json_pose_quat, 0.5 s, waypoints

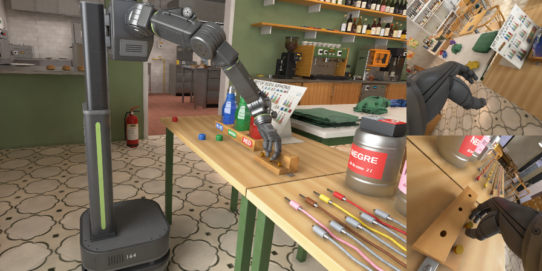R 450 -589 794, 0 0 -100, -1 -100 0, 20, tips 13 23 105, 20 56 105, 5 56 105, -8 34 56, -18 33 50. L 544 299 1205, 0 -1 -100, -90 44 0, 44, tips 13 -11 104, 20 -68 106, 6 -67 105, -9 -34 56, -18 -33 50. Base. Camera -159 -1330 1123, 40 88 -28, 92 -40 5
{"right": {"position": [0.450, -0.589, 0.794], "rotation": [0.002, 1.000, -0.003, -0.001], "gripper": 0.020, "thumb": [0.013, 0.023, 0.105], "index": [0.020, 0.056, 0.105], "middle": [0.005, 0.056, 0.105], "ring": [-0.008, 0.034, 0.056], "little": [-0.018, 0.033, 0.050]}, "left": {"position": [0.544, 0.299, 1.205], "rotation": [0.002, 0.528, -0.849, 0.002], "gripper": 0.044, "thumb": [0.013, -0.011, 0.104], "index": [0.020, -0.068, 0.106], "middle": [0.006, -0.067, 0.105], "ring": [-0.009, -0.034, 0.056], "little": [-0.018, -0.033, 0.050]}, "base": [0.000, 0.000, 0.000]}

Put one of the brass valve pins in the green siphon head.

{"right": {"position": [0.449, -0.590, 0.789], "rotation": [0.003, 1.000, -0.003, 0.000], "gripper": 0.005, "thumb": [0.013, 0.028, 0.105], "index": [0.020, 0.046, 0.105], "middle": [0.005, 0.046, 0.105]}, "left": {"position": [0.543, 0.299, 1.205], "thumb": [0.013, -0.010, 0.104], "middle": [0.005, -0.068, 0.105], "ring": [-0.009, -0.034, 0.055], "little": [-0.018, -0.033, 0.049]}}
